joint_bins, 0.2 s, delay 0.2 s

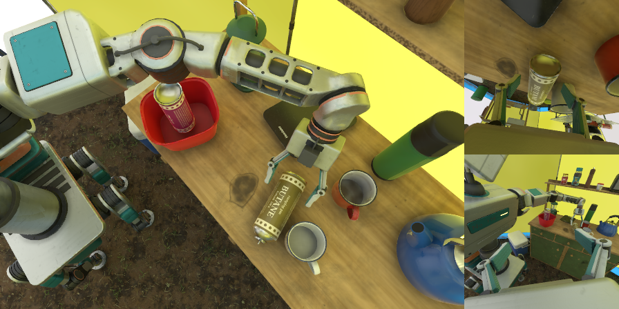R joints 77 27 -20 100 -90 114 -86, 467 -99 383, -37 88 -29, 84 45 29, 144. L joints 112 65 -116 40 -79 109 42, 594 656 64, 15 -50 -85, 96 28 0, 100. Torso joints 189. Camera 637 492 741, -29 17 -94, 66 75 -7

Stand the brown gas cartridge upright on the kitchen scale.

128 128 128 128 128 128 128 255 125 129 130 132 130 122 132 176 128
